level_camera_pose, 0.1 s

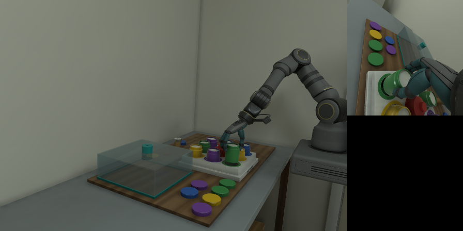R 241 301 983, 0 100 0, -98 0 -22, 46, tips 13 9 104, 19 68 106, 3 68 106. Base. Camera 420, 1 18 98, 100 -4 0
R560575496500600500402500478046t500500500i500500500m500500500 B500500500

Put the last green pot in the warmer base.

R560575496500600500402500478032t501521497i499487498m501491498
